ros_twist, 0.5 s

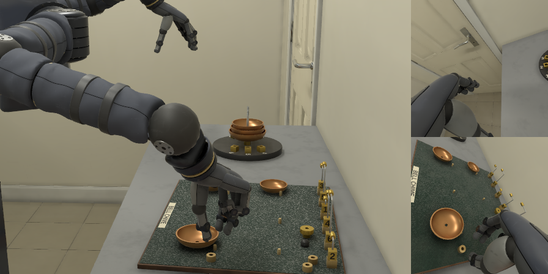R 181 -686 70, 1 0 -100, 94 33 1, 24, tips 15 27 124, 24 66 125, 6 67 125, -10 40 66, -21 39 60. L 484 104 247, 0 0 -100, -100 0 0, 96, tips 15 12 123, 21 -106 124, 4 -106 125, -13 -107 122, -28 -104 102. Base. Camera -248 -1460 491, 45 85 -29, 88 -47 0

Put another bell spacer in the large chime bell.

right_twist: {linear: {x: -0.003, y: 0.006, z: -0.022}, angular: {x: 0.00, y: 0.00, z: 0.00}}
right_gripper: {position: 0.024}
right_thumb: {thumb_x: 0.000, thumb_y: 0.000, thumb_z: 0.000}
right_index: {index_x: 0.000, index_y: 0.000, index_z: 0.000}
right_middle: {middle_x: 0.000, middle_y: 0.000, middle_z: 0.000}
right_ring: {ring_x: 0.000, ring_y: 0.000, ring_z: 0.000}
right_little: {little_x: 0.000, little_y: 0.000, little_z: 0.000}
left_twist: {linear: {x: 0.000, y: 0.000, z: 0.000}, angular: {x: 0.00, y: 0.00, z: 0.00}}
left_gripper: {position: 0.096}
left_thumb: {thumb_x: 0.000, thumb_y: 0.000, thumb_z: 0.000}
left_index: {index_x: 0.000, index_y: 0.000, index_z: 0.000}
left_middle: {middle_x: 0.000, middle_y: 0.000, middle_z: 0.000}
left_ring: {ring_x: 0.000, ring_y: 0.000, ring_z: 0.000}
left_little: {little_x: 0.000, little_y: 0.000, little_z: 0.000}
cmd_vel: {linear: {x: 0.000, y: 0.000}, angular: {z: 0.000}}
